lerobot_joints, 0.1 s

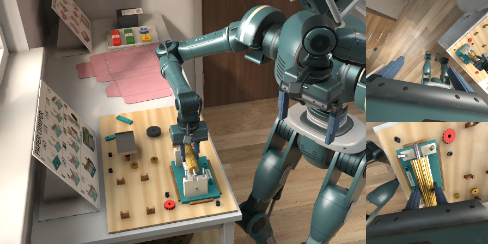R joints 58 53 -74 120 -111 91 4, 372 -208 113, -1 -1 -100, 87 -50 0, 32. L joints 138 44 -107 96 -55 104 -129, 405 217 478, 0 0 -100, 0 -100 0, 110. Torso joints 413. Base. Camera 1103 657 1065, -51 -63 -58, -75 66 -4
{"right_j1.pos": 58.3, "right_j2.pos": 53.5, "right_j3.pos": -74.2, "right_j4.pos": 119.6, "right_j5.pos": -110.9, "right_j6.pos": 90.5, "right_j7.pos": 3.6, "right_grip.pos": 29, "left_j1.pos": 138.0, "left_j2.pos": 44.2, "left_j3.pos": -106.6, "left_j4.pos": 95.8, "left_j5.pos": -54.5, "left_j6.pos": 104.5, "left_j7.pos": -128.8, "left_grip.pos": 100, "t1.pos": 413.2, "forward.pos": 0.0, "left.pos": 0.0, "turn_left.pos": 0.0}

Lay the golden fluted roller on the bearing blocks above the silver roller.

{"right_j1.pos": 57.8, "right_j2.pos": 54.2, "right_j3.pos": -74.1, "right_j4.pos": 120.2, "right_j5.pos": -111.4, "right_j6.pos": 89.4, "right_j7.pos": 3.5, "right_grip.pos": 19, "left_j1.pos": 138.1, "left_j2.pos": 44.2, "left_j3.pos": -106.6, "left_j4.pos": 95.9, "left_j5.pos": -54.5, "left_j6.pos": 104.5, "left_j7.pos": -128.7, "left_grip.pos": 100, "t1.pos": 413.3, "forward.pos": -0.2, "left.pos": -0.1, "turn_left.pos": 0.0}
